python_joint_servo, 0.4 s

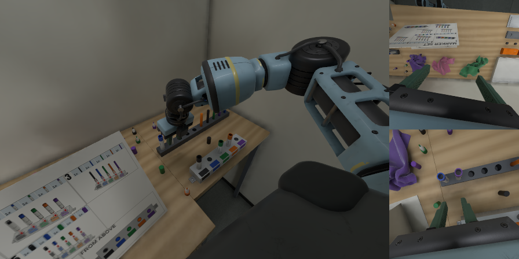R joints 132 38 -113 105 -95 66 58, 548 -171 130, 26 5 -96, 17 -98 0, 33. L joints 4 141 40 73 134 -107 19, 464 374 490, 0 0 -100, 0 100 0, 110. Torso joints 411. Base. Head -31 42. Camera 183 -43 523, 63 -38 -67, -51 -86 0
right.servo_j([2.302, 0.662, -1.964, 1.836, -1.653, 1.148, 1.017])
right.gripper.move(0.033)
left.servo_j([0.075, 2.468, 0.707, 1.274, 2.344, -1.874, 0.325])
left.gripper.move(0.110)
torso.move(0.411)
base.move(0.000, 0.000, 0.000)
head.move(-0.539, 0.739)

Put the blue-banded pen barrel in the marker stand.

right.servo_j([2.234, 0.494, -1.916, 1.531, -1.588, 1.154, 0.886])
left.servo_j([0.076, 2.468, 0.707, 1.277, 2.345, -1.874, 0.328])
